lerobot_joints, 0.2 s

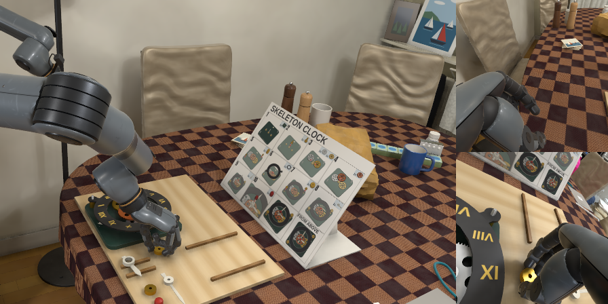R joints 83 86 -114 119 -141 57 -69, 464 -335 28, 0 0 -100, 81 -58 0, 18, tips 17 29 124, 25 64 125, 6 62 125, -13 40 64. L joints 73 94 -80 131 -126 47 -66, 496 167 175, 18 -51 -84, -87 -48 11, 13, tips 16 -26 123, 25 -67 125, 6 -43 74, -13 -40 67. Torso joints 618. Base. Camera -12 -1092 736, 59 68 -44, 79 -61 11
{"right_j1.pos": 83.3, "right_j2.pos": 86.1, "right_j3.pos": -113.7, "right_j4.pos": 118.9, "right_j5.pos": -141.1, "right_j6.pos": 56.8, "right_j7.pos": -68.8, "right_grip.pos": 19, "right_thumb_x.pos": 16.9, "right_thumb_y.pos": 28.5, "right_thumb_z.pos": 123.5, "right_index_x.pos": 25.1, "right_index_y.pos": 64.1, "right_index_z.pos": 124.9, "right_middle_x.pos": 5.6, "right_middle_y.pos": 62.0, "right_middle_z.pos": 124.9, "right_ring_x.pos": -13.2, "right_ring_y.pos": 40.4, "right_ring_z.pos": 64.0, "left_j1.pos": 72.7, "left_j2.pos": 93.6, "left_j3.pos": -80.1, "left_j4.pos": 130.5, "left_j5.pos": -125.8, "left_j6.pos": 46.6, "left_j7.pos": -65.9, "left_grip.pos": 13, "left_thumb_x.pos": 16.3, "left_thumb_y.pos": -25.6, "left_thumb_z.pos": 123.4, "left_index_x.pos": 25.3, "left_index_y.pos": -66.9, "left_index_z.pos": 125.0, "left_middle_x.pos": 5.6, "left_middle_y.pos": -43.3, "left_middle_z.pos": 74.4, "left_ring_x.pos": -13.1, "left_ring_y.pos": -40.3, "left_ring_z.pos": 66.7, "t1.pos": 618.1, "forward.pos": 0.0, "left.pos": 0.0, "turn_left.pos": 0.0}

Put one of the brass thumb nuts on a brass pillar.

{"right_j1.pos": 83.3, "right_j2.pos": 86.0, "right_j3.pos": -113.7, "right_j4.pos": 118.9, "right_j5.pos": -141.1, "right_j6.pos": 56.8, "right_j7.pos": -68.8, "right_grip.pos": 3, "right_thumb_x.pos": 16.9, "right_thumb_y.pos": 33.3, "right_thumb_z.pos": 122.6, "right_index_x.pos": 25.0, "right_index_y.pos": 61.0, "right_index_z.pos": 123.5, "right_middle_x.pos": 5.6, "right_middle_y.pos": 58.3, "right_middle_z.pos": 123.1, "right_ring_x.pos": -13.2, "right_ring_y.pos": 40.4, "right_ring_z.pos": 61.7, "left_j1.pos": 72.7, "left_j2.pos": 93.6, "left_j3.pos": -80.1, "left_j4.pos": 130.5, "left_j5.pos": -125.8, "left_j6.pos": 46.6, "left_j7.pos": -65.9, "left_grip.pos": 14, "left_thumb_x.pos": 16.4, "left_thumb_y.pos": -25.5, "left_thumb_z.pos": 123.5, "left_index_x.pos": 24.7, "left_index_y.pos": -67.0, "left_index_z.pos": 125.0, "left_middle_x.pos": 5.6, "left_middle_y.pos": -43.3, "left_middle_z.pos": 74.5, "left_ring_x.pos": -13.1, "left_ring_y.pos": -40.3, "left_ring_z.pos": 66.8, "t1.pos": 618.1, "forward.pos": -0.2, "left.pos": 0.0, "turn_left.pos": 0.0}
